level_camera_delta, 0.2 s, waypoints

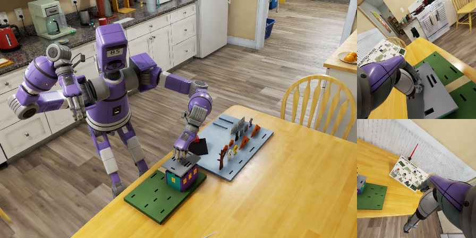R -416 615 1025, 0 100 0, 43 0 -90, 96, tips 15 -12 123, 21 106 124, 4 106 125, -13 107 122. L -37 948 1096, -5 100 -5, 63 6 78, 9, tips 15 -34 124, 24 -57 125, 7 -57 126, -10 -43 56. Base. Camera 1111, -3 55 83, 100 5 0

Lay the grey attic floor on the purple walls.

R500500500 L500512498499500500491t502481493i498509497m499510496r500500500 B500500500
